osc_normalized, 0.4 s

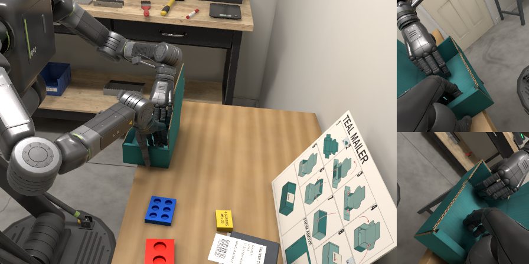R 403 -102 873, 20 -12 -97, 5 99 -12, 78, tips 15 4 125, 20 101 124, 4 95 126, -12 88 122, -27 88 110. L 394 83 871, -1 -1 -100, 6 100 -1, 14, tips 15 -36 122, 21 -65 124, 4 -65 124, -13 -67 121, -28 -66 109. Base. Camera 535 -1087 1637, 0 83 -56, 100 5 8

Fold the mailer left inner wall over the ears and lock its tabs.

[0.000, 0.003, 0.001, 0.000, 0.000, 0.000, -0.34, 0.000, 0.000, -0.006, 0.001, 0.006, 0.000, 0.000, 0.000, 0.000, 0.000, 0.000, 0.000, 0.000, 0.000, 0.000, 0.000, 0.003, 0.000, 0.000, 0.000, 0.000, 1.00, 0.005, -0.033, -0.010, 0.002, 0.027, -0.004, 0.005, 0.017, 0.001, 0.000, 0.016, -0.006, -0.001, 0.018, 0.000, 0.000, 0.000, 0.000]
